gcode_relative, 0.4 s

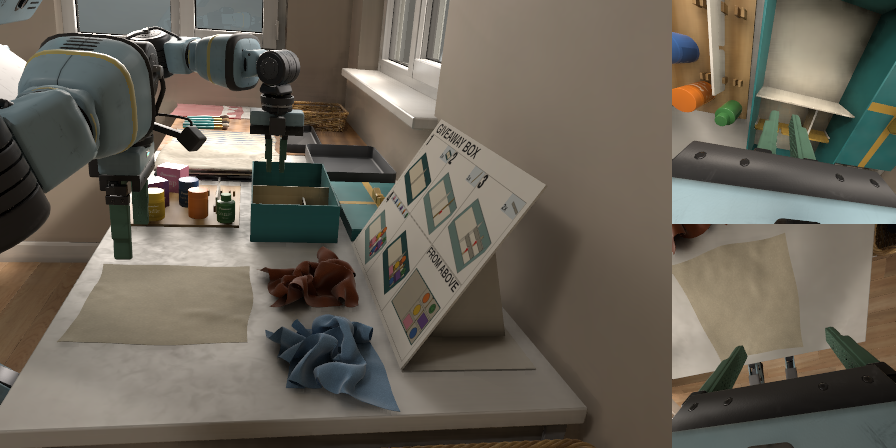R 402 -158 150, 0 0 -100, 0 -100 0, 110. L 610 316 116, 0 0 -100, 100 0 0, 16. Base. Camera 552 -887 444, 15 92 -35, 99 -14 7

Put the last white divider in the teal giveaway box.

T2 G91 G1 X-60.2 Y42.7 Z-0.5 A0.1 B-0.3 C0.5 S16.0
